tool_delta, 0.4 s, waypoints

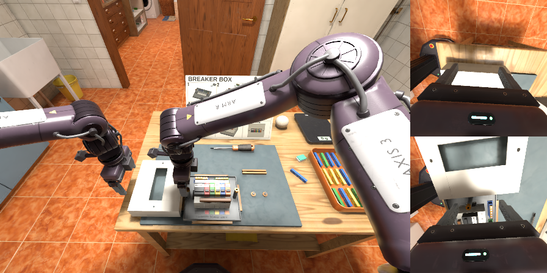R -68 550 294, 0 100 0, 2 0 100, 95. L -275 551 299, 0 100 0, 2 0 100, 95. Base. Camera 649, 0 74 67, 100 0 0

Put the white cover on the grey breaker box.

R500500528 L498498528500500500500 B500500500
